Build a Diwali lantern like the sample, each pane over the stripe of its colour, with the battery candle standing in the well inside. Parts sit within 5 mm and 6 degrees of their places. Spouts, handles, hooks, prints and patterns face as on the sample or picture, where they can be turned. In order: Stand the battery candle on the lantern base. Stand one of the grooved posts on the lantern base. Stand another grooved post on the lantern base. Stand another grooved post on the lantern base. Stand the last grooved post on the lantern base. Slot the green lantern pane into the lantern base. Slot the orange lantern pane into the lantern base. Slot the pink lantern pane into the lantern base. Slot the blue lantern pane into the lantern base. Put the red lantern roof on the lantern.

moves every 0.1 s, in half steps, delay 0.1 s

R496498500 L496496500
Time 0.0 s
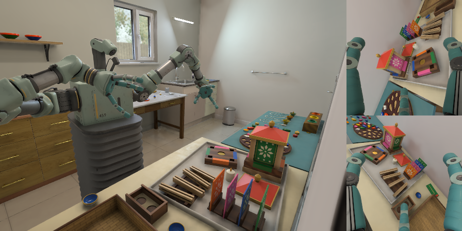C517 R468529415592539500495512401142t500418647i571541647m429541647e375530362 L557553519502524403404527505142t500582647i571459647m429459647e521487545

R494486500503498497500
R489466500506496493500
R484438498511492489500
R480416498515488485500
R479412496515488485500
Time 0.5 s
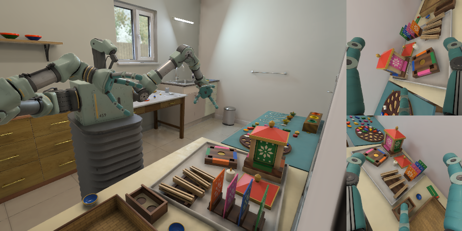C517 R467523415593536504498516401142t500418647i571541647m429541647e372530362 L557553519502524403404527505142t500582647i571459647m429459647e520487545

R481422497514488486500 L498498501
R486446497509492490500 L498498501
R491468499
R496486500503498497500
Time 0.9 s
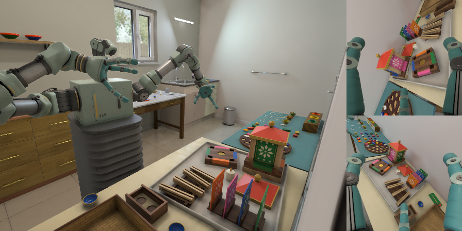C517 R465512414595529512505522403142t500418647i571541647m429541647e370531362 L557553519502524403404527505142t500582647i571459647m429459647e521487545

hold
hold
hold
R496498502
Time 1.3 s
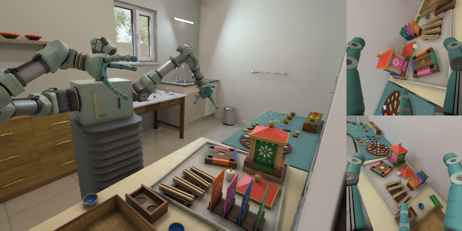C517 R465511414595528512506523403142t500418647i571541647m429541647e370531362 L557553519502524403404527505142t500582647i571459647m429459647e521487545

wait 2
L497498503502500499500
L497502508504498498500
L498506516508498499500
L498512522511496500500e510506483
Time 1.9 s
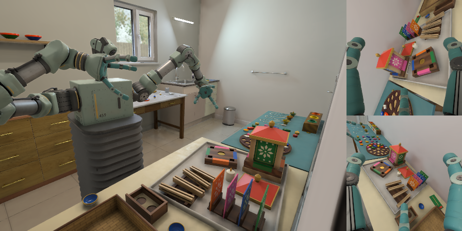C517 R465511414595528512506523403142t500418647i571541647m429541647e370531362 L557554520503525403404528505142t500582647i571459647m429459647e521487544

L498516531514494498500e512508478
L498520538519494499500e516510472
L497522545524492496500e516512470
L496524554529492497500e518514464
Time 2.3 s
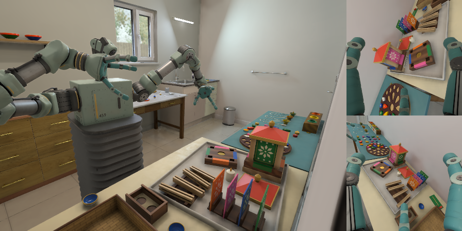C517 R465511414595528512506523403142t500418647i571541647m429541647e370531362 L558558525506534406404528504142t500582647i571459647m429459647e523489541

L495522561533492495500e521516461
L493520566535494496500e524520458
L493516572541494494500e526522452
L491514577545496494500e526528448
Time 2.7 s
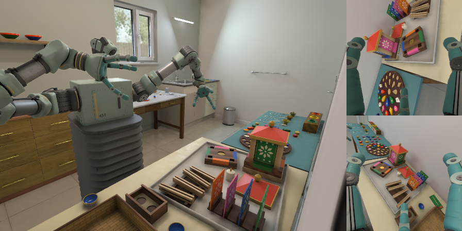C517 R465511414595528512506523403142t500418647i571541647m429541647e370531362 L557562535510551414404529506142t500582647i571459647m429459647e526491535

L489506583550498494500e526532444
L487498583554500495500e527538441
L487488583558502493500e529542436
L486478582562506493500e530548431
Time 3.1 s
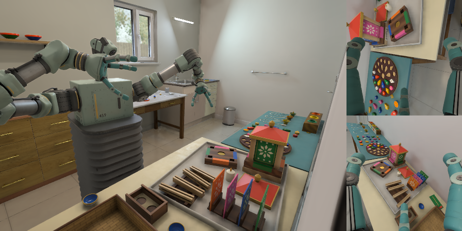C517 R465511414595528512506523403142t500418647i571541647m429541647e370531362 L556563549513572432405530513142t500582647i571459647m429459647e530496526

L487466577567510494500e529554429
L488454570569516495500e528562428
L492442560575520497500e527570426
L496430547577526498500e525578425
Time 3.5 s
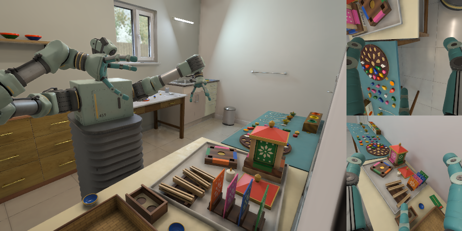C517 R465511414595528512506523403142t500418647i571541647m429541647e370531362 L555558562512592462408524530142t500582647i571459647m429459647e534505516

L500422532581530501500e522586424
L504416516582534505500e519592425
L513412495584538508500e516600428
L520412474585538512500e511612428
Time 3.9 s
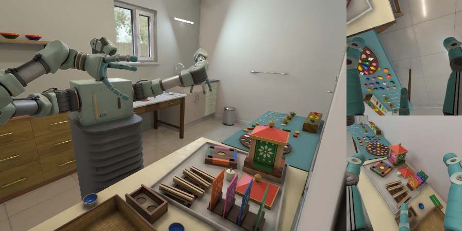C517 R465511414595528512506523403142t500418647i571541647m429541647e370531362 L555546567508600504415504553142t500582647i571459647m429459647e538519504

L529414451587538511500e506620432
L538420430587536507500e500628437
Re502504499 L548426408586534499500e494630444
L556438390585532491500e489630453
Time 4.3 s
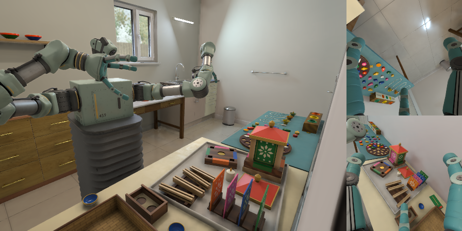C517 R465511414595528512506523403142t500418647i571541647m429541647e370531362 L561533559508587549427472563142t500582647i571459647m429459647e538538494

L565448369580534479500e484626461
L569462348574536469500e479626470
L573472327565544458500e476616478
L575484306553550450500e472608484
